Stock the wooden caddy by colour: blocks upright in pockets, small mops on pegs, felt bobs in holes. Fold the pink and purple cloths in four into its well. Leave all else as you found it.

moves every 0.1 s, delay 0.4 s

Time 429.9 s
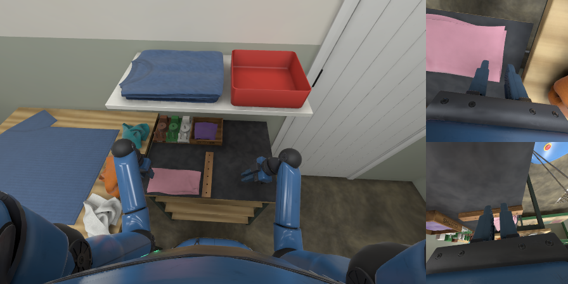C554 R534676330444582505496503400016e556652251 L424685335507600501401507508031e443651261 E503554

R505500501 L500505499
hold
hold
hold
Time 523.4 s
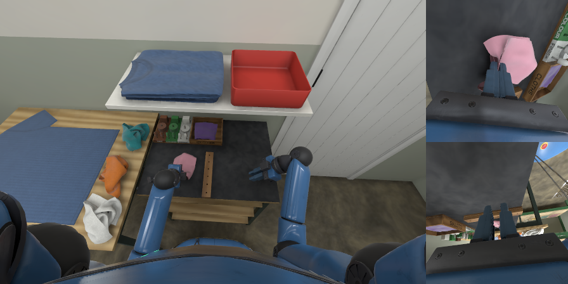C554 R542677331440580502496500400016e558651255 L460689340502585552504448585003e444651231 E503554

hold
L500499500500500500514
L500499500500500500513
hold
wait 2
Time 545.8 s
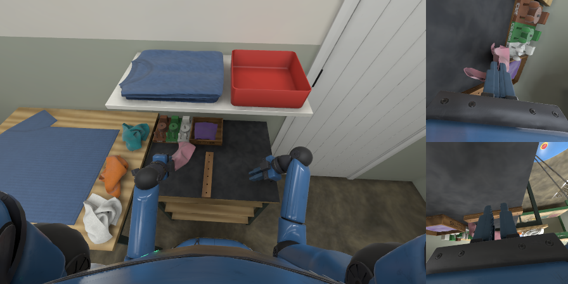C554 R542677331440580502496500400016e558651255 L450667347503570571503429570003e447650230 E503554

L498511490496500500500
L498510490496500500500
L497510490496500500500
L497511490496500501500
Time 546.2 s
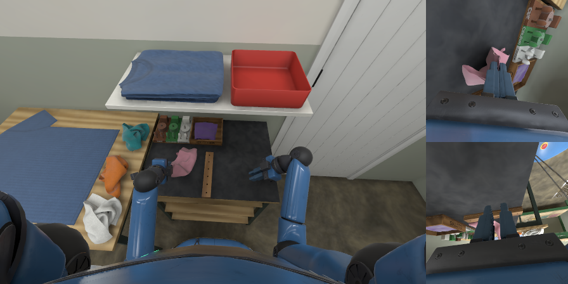C554 R542677331440580502496500400016e558651255 L448672343503575566503434575003e447650227 E503554

L497510490496500501500
L499505494
L500501498
hold
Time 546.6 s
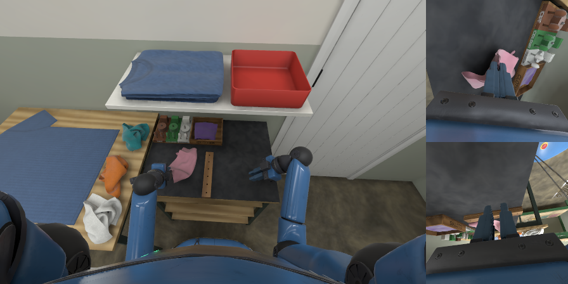C554 R542677331440580502496500400016e558651255 L447677339503579562503438579003e448649225 E503554

hold
L499504496498500500500
L498509491496500500500
L497510489496500500500
L497510489496500500500
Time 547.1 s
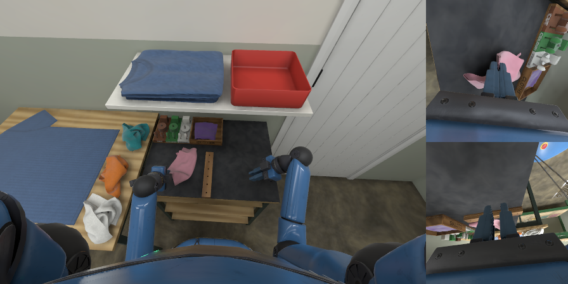C554 R542677331440580502496500400016e558651255 L447679336502580560503440580003e448649223 E503554

L497510490496500500500
L497510490496500500500
L498511490496500500500
L498510490496500501500
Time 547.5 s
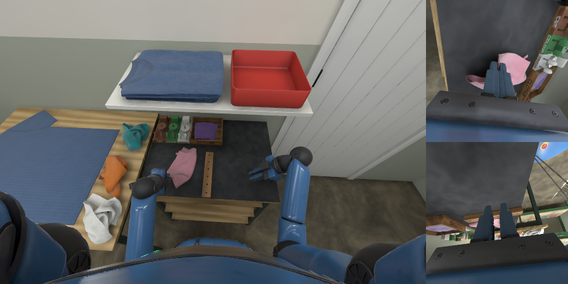C554 R542677331440580502496500400016e558651255 L446683332502584555503445583003e449648221 E503554

L498508491496500501500
L498505494497500500500
L499503497
hold
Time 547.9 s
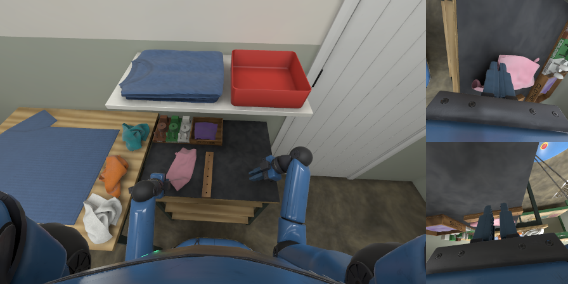C554 R542677331440580502496500400016e558651255 L445687328502586551503449586003e449648220 E503554

hold
hold
L500502499
L500504497499500500500
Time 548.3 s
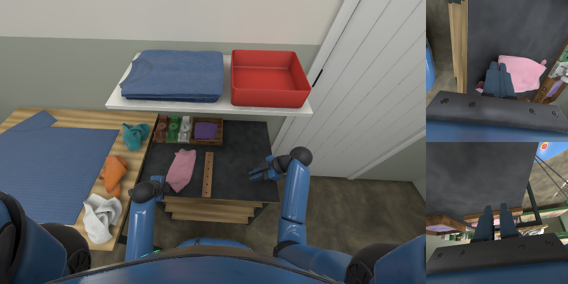C554 R542677331440580502496500400016e558651255 L444689326502588548504452588003e450648219 E503554

L499506496
L499506496499500500500
L500506496
L500505497499500500500
L500503498
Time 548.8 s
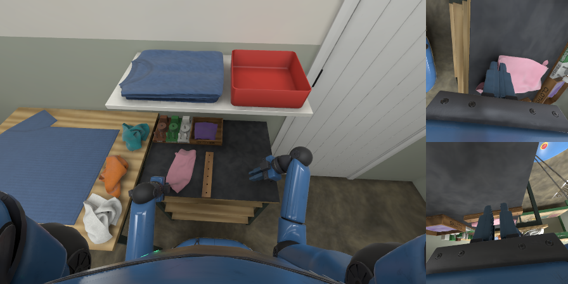C554 R542677331440580502496500400016e558651255 L444691325502588547504453588003e450648219 E503554

hold
hold
hold
L500500500500500500515
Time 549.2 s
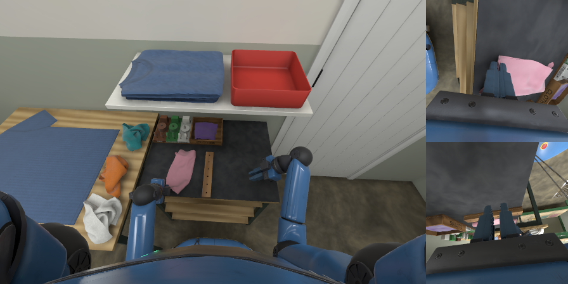C554 R542677331440580502496500400016e558651255 L444693324502589546504454589003e450647217 E503554

L500500500500500500512
hold
hold
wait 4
L500496498
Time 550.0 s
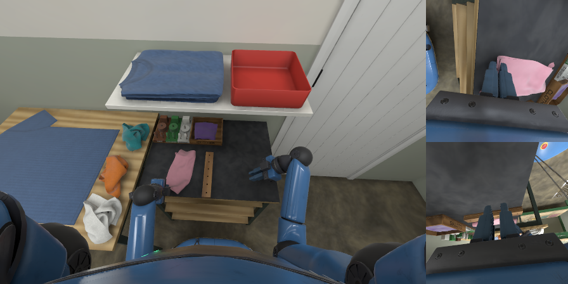C554 R542677331440580502496500400016e558651255 L444693324502589546504454589013e450647217 E503554

L500491495
L500486493
L500482493499500500505
L503479497497500500500
L505478503495500500511
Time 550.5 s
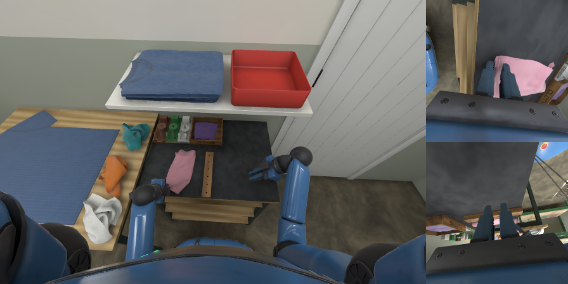C554 R542677331440580502496500400016e558651255 L444693324502589546504454589015e450647217 E503554

L506478508493500501500
L507479510492500501504
L508481510493500500500
L507483509494500500503
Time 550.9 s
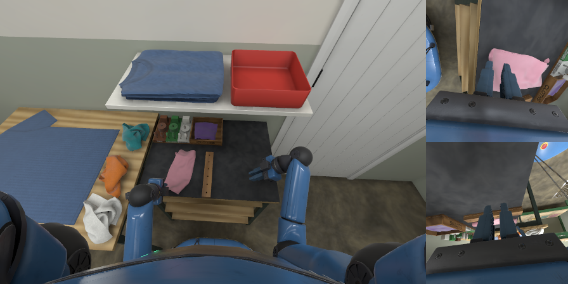C554 R542676331440580504494500400016e557651255 L445683323503590544505456590026e447647221 E503554

L505486507495500500500
L504490505496500500500
hold
hold
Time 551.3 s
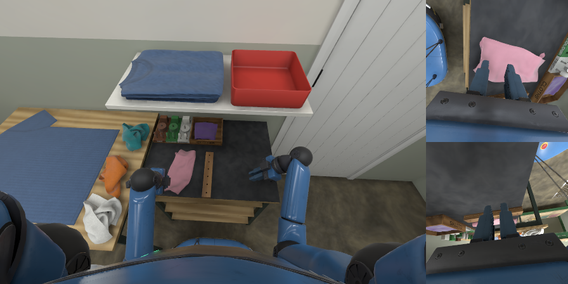C554 R542677331440580502496500400016e558651255 L448676325501594535504465594030e447651230 E503554

hold
hold
L501500506499500500500
L503500512498500500500
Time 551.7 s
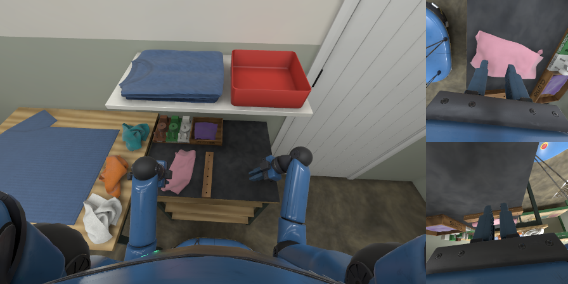C554 R542677331440580502496500400016e558651255 L449672327501595530504470595033e447652238 E503554

L505501519497500500500
L507502524496500500500
L508502529495500500500
L508502531495500501500
L508502532495500501500
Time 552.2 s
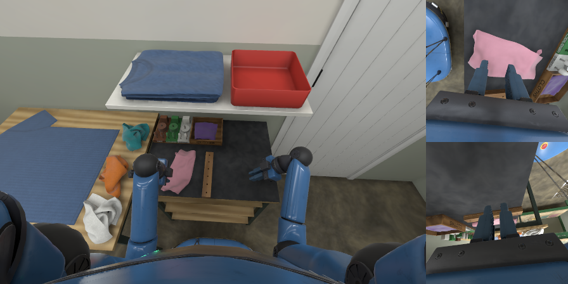C554 R542676331440580504494500400016e557651255 L450671331502596528505472596033e446652244 E503554

L509503532495500500500
L509502532496500500500
L508502532496500500500
L508502532495500500500
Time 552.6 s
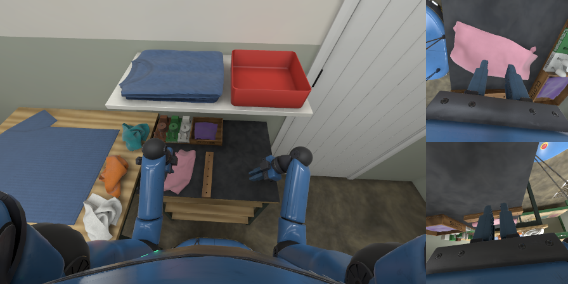C554 R542677331440580502496500400016e558651255 L453673344500598521504479598033e448651262 E503554

L509502531495500500500
L509501529496500500500
L507501526497500500500
L505500520497500500500
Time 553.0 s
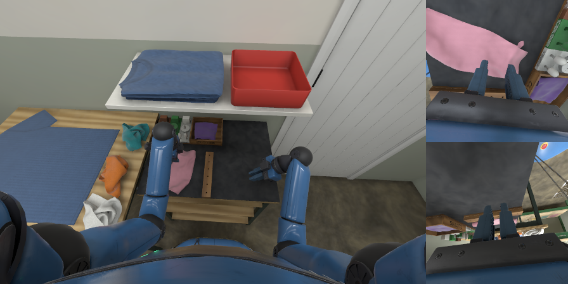C554 R542677331440580502496500400016e558651255 L457674356500599514504486599033e450648275 E503554

L504500514
L502500507
L500499502500500500500
hold
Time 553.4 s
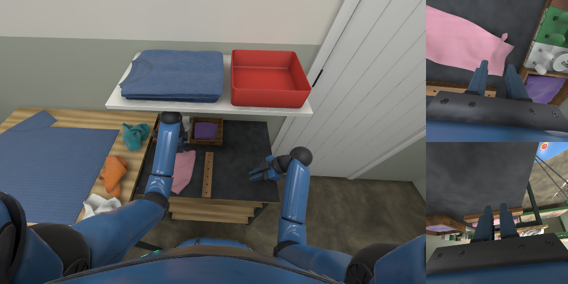C554 R542677331440580502496500400016e558651255 L460675370500600506504494600033e452640292 E503554

hold
L499502494501500500500
L498503488502501500500
L497503481503502500500
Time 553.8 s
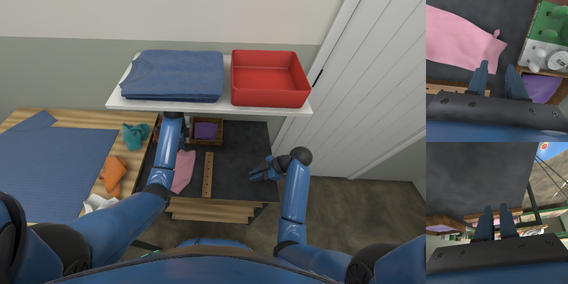C554 R542677331440580502496500400016e558651255 L461675373500600505504495600033e452639294 E503554

L496503475504502499500
L495505470504502499500
L494505467504502500500
L494506466505503500500
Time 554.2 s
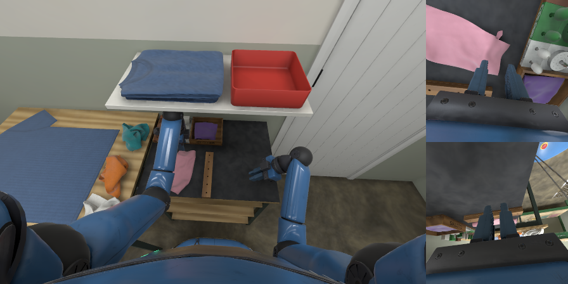C554 R542677331440580502496500400016e558651255 L461676370500600506504494600033e452641291 E503554

L494506467505503499500
L495506467504503499500
L495505467504502499500
L494506466505502500500
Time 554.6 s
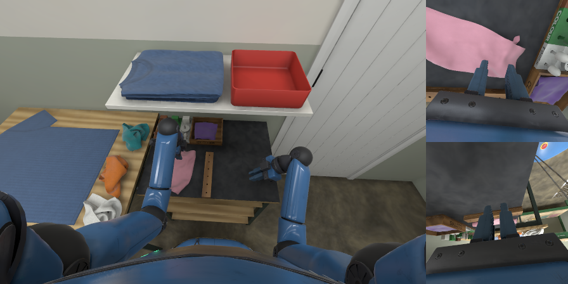C554 R542677331440580502496500400016e558651255 L459678358501599513508487599033e450647276 E503554

L494506466505503500503
L495505466505503499500
L495505467505503499500
L495505470504502500500
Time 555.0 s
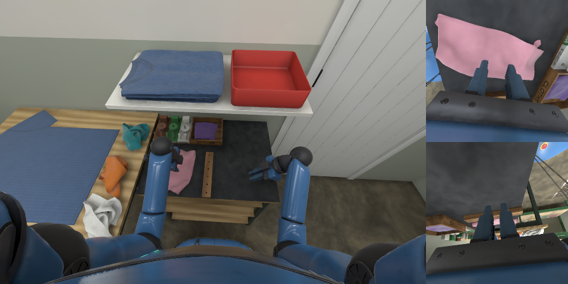C554 R542677331440580502496500400016e558651255 L456680343503598520511480597033e448652257 E503554

L496505473503502500500
L496504479503502499500
L497503486
L499501493501500500500
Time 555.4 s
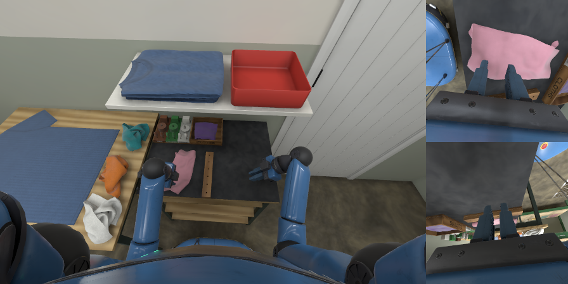C554 R542677331440580502496500400016e558651255 L454683327505596528516471594035e446651232 E503554

hold
hold
L500500500
L500501500
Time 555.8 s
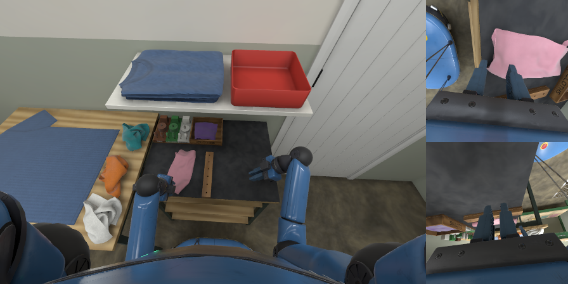C554 R542677331440580502496500400016e558651255 L453685319506595531517468593036e446649223 E503554

L498504501499501500500
L497507503499502500497
L497510504498503501500
L497512505498503501500
L497513505498502500500
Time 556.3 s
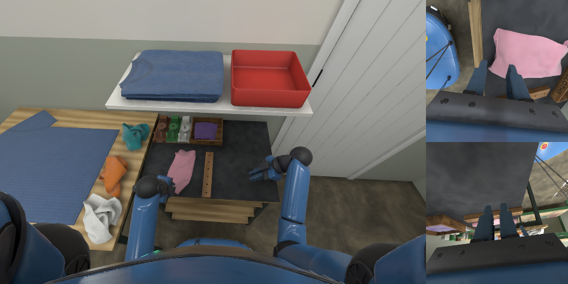C554 R542677331440580502496500400016e558651255 L453685318506595532517468593036e446649222 E503554

L498513504498501500500
L500511503
L500509502
L500505501
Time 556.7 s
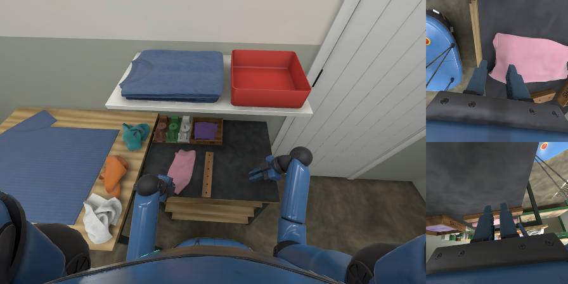C554 R542677331440580502496500400016e558651255 L451689320506595529521470593033e447649225 E503554

hold
hold
L500500500498500501495
L501501501498500501491
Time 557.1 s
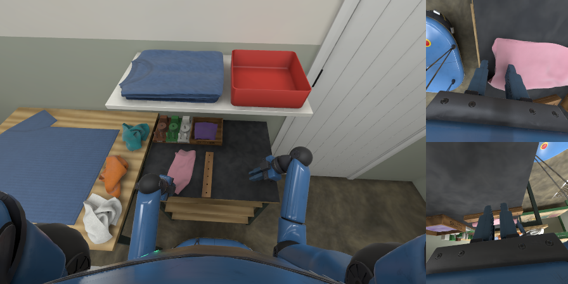C554 R542677331440580502496500400016e558651255 L451694322507596527522472593033e447650227 E503554

L501500502501500500500
L500500502504500499486
L500499502505500498500
L501499502506500498494
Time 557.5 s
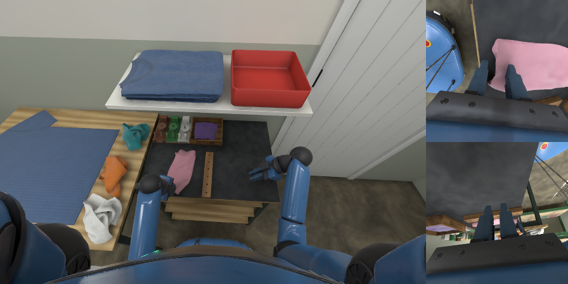C554 R542677331440580502496500400016e558651255 L451695322506596526522473594033e447650227 E503554

L501500502507500499500
L500500503506500499500
L500499503505500499500
L501499502504500499500
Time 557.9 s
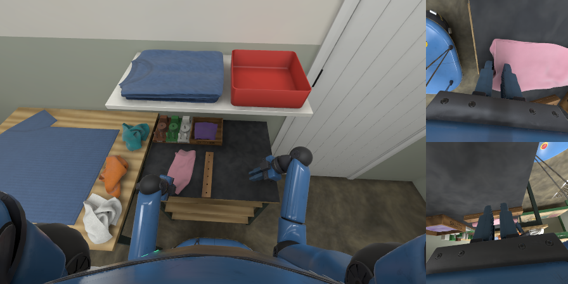C554 R542677331440580502496500400016e558651255 L451695323507595530522469593019e447650226 E503554

L501499500503500499500
L500499500
hold
hold
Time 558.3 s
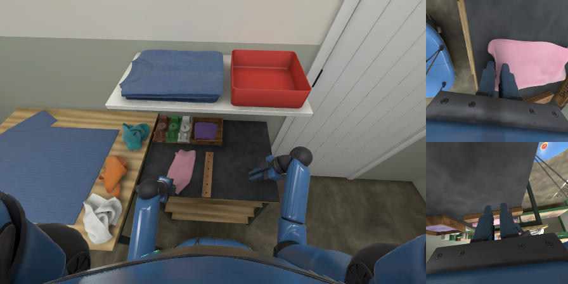C554 R542677331440580502496500400016e558651255 L451695324509592539521460589013e448648221 E503554

L500501500498500500500
L500502500497500501496
L500501501497500501500
L500500501498500500487
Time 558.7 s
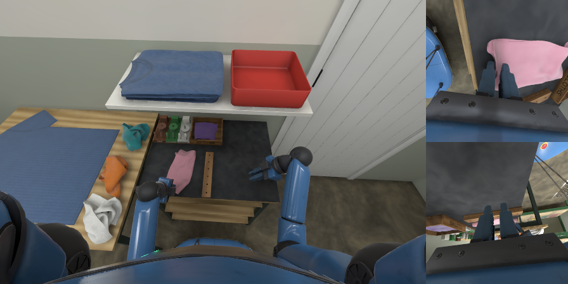C554 R542677331440580502496500400016e558651255 L451694324510591541521458588013e448648220 E503554

L500501501
L501501501501500500500
L501500501
L500500501501500500500
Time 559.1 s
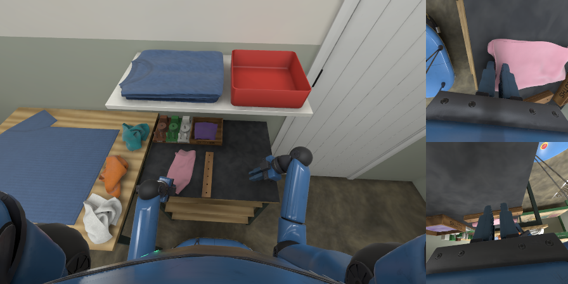C554 R542677331440580502496500400016e558651255 L451695324509592538521461590013e448649222 E503554

L500501502
L500501501501500499500
hold
L500500501501500500500
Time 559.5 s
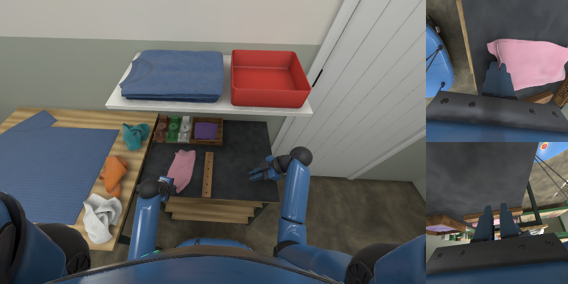C554 R542677331440580502496500400016e558651255 L452695325509592538521461590003e448649223 E503554

hold
L500501500
L500501500
L500499501
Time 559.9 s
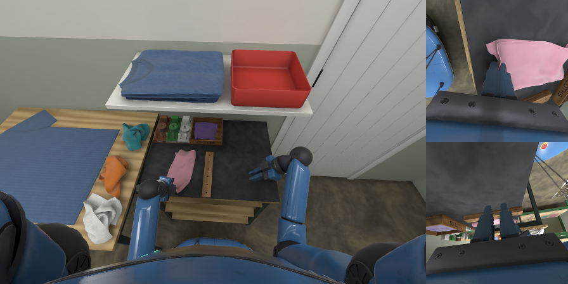C554 R542677331440580502496500400016e558651255 L452695325510591539521459589003e448649222 E503554

L500497501
L500496500
L500496500
L500495500
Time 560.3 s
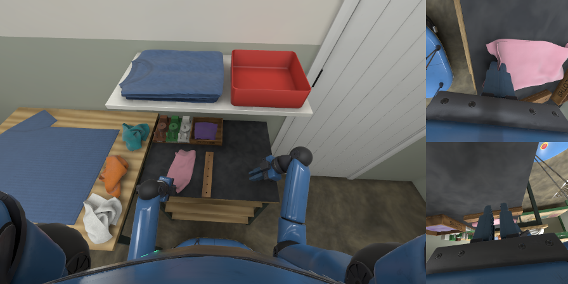C554 R542676331440580503494500400016e557651255 L452694326510591540523459588003e446648224 E503554

L500495501
L500496500
L500496500
L500494502501500500500
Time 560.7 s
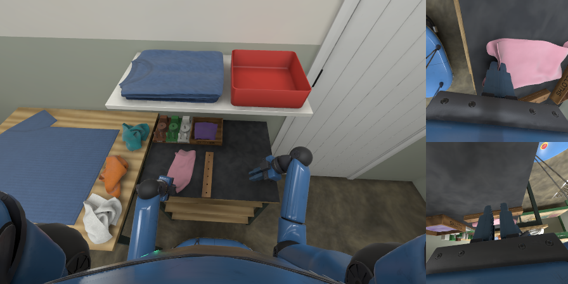C554 R542677331440580502496500400016e558651255 L452694325509591540521459589003e448649222 E503554

L501491504503500499500
L502487506504500499500
L502484507506499499500
L502481508507499498500
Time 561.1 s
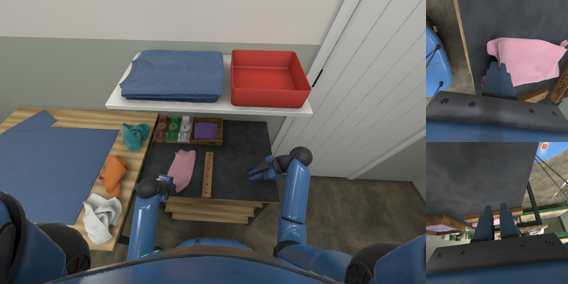C554 R542677331440580502496500400016e558651255 L452692325509591540521459589003e448649223 E503554

L503479509507499498500
L503479511508498498500
L504479512508498498500
L504479511508499498500
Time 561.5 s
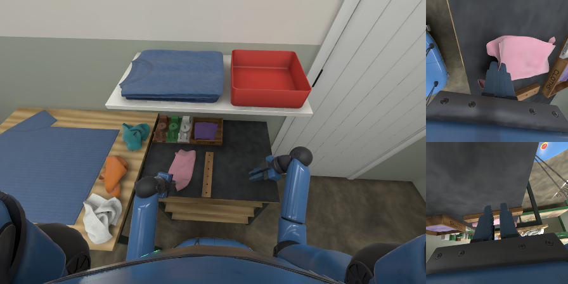C554 R542677331440580502496500400016e558651255 L452686328510589545520454586003e448649223 E503554

L504479512509499499500
L504479512509498499500
L504480512509498498500
L504480513508498498500
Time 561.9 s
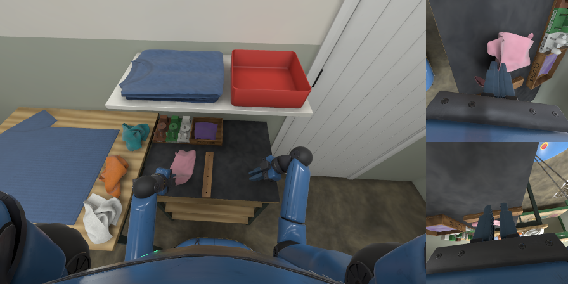C554 R542677331440580502496500400016e558651255 L454677332511583555517444581003e447649222 E503554

L504479513508498498500
L504479513509498498500
L504479513509498499500
L504479513509498499500
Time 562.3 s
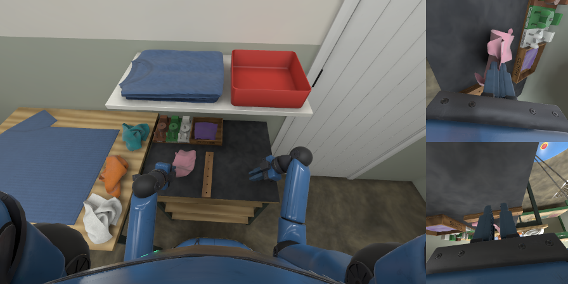C554 R542677331440580502496500400016e558651255 L455668338512575566514433573003e447649223 E503554

L505480512509498498500
L505480512509498498500
L506480513509499499500
L507480513508498499500
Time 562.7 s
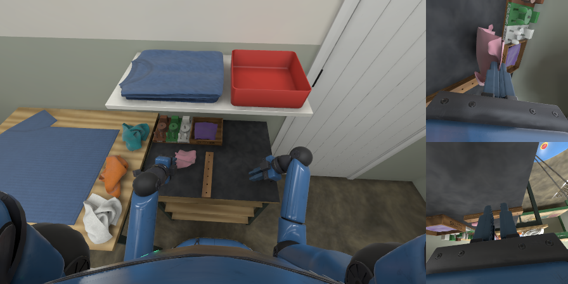C554 R542677331440580502496500400016e558651255 L457658344511564576510423564003e446650225 E503554

L508481513508498499500
L509482513508498499500
L510482512508498499500
L510482512508498500500
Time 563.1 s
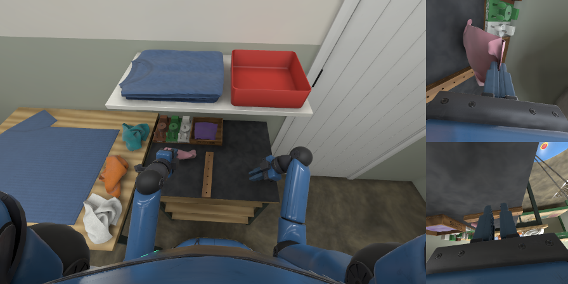C554 R542677331440580502496500400016e558651255 L459650349510555583507416554003e445650227 E503554

L510483512507498500500
L510483512507498499500
L510482512508498499500
L510483511508499499500
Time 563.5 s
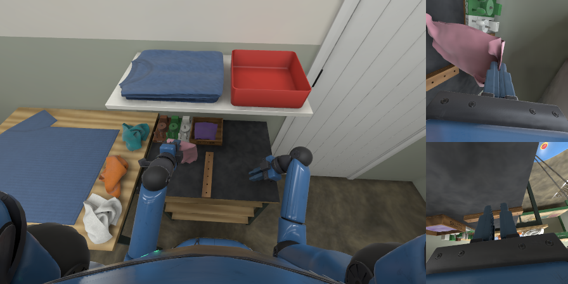C554 R542677331440580502496500400016e558651255 L463642355508545589504410544003e444651232 E503554

L509486510506499499500
L506489508505499500500
L504492505504499500500
L502496502
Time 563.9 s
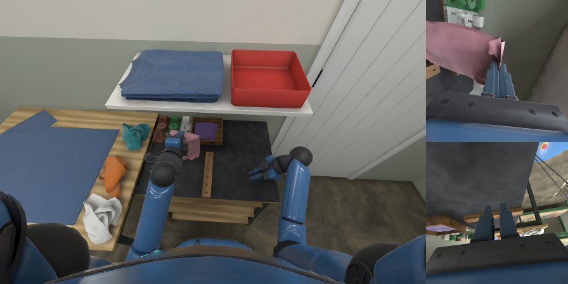C554 R542677331440580502496500400016e558651255 L467635360505534594502406534003e444652237 E503554

hold
hold
hold
hold
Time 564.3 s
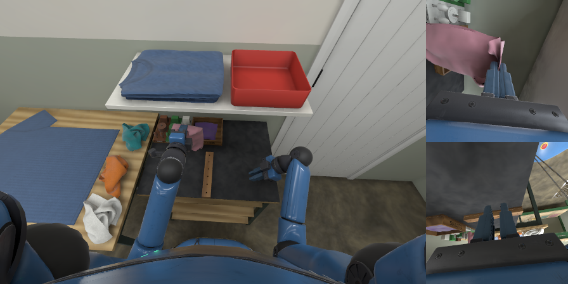C554 R542677331440580502496500400016e558651255 L470630364504527596501404527003e445652241 E503554

hold
hold
L500499500
hold
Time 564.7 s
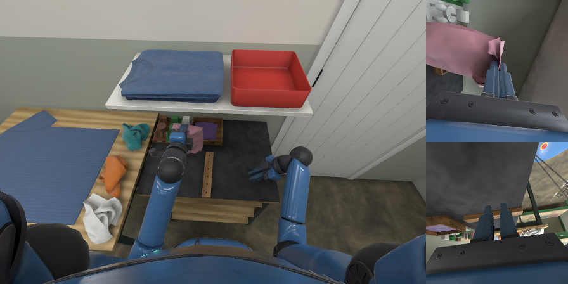C554 R542677331440580502496500400016e558651255 L471630364504527596501404527003e445652241 E503554

hold
hold
hold
hold
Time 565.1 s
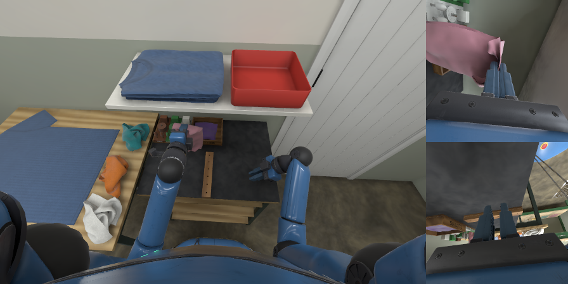C554 R542677331440580502496500400016e558651255 L471630364504527596501404527003e445652241 E503554

hold
hold
hold
hold
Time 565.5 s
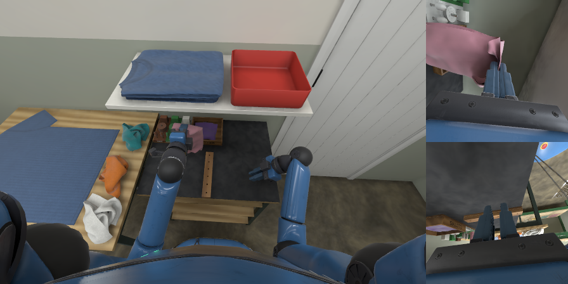C554 R542677331440580502496500400016e558651255 L471629364504527596501404527003e445652241 E503554

hold
hold
hold
L501500501
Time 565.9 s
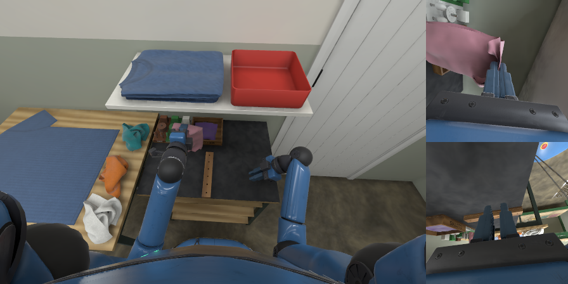C554 R542677331440580502496500400016e558651255 L471629364504527596501404527003e445652241 E503554

L503500502
L505500503
L507500504
L508500505
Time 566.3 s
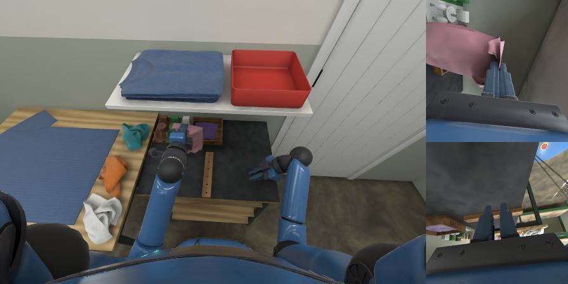C554 R542677331440580502496500400016e558651255 L471629364504527596501404527003e445652241 E503554

L509500507
L510500508501500500500
L511500508
L512500507
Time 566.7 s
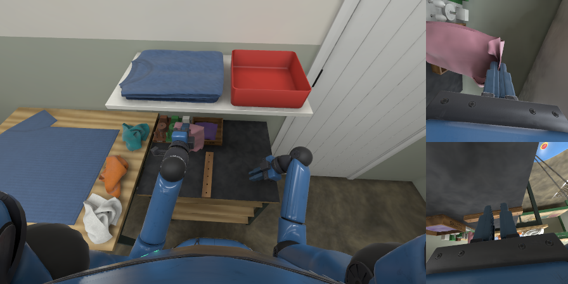C554 R542677331440580502496500400016e558651255 L473630366504527596501404527003e446652244 E503554

L512501508
L511501509501500500500
L510501509
L509501510
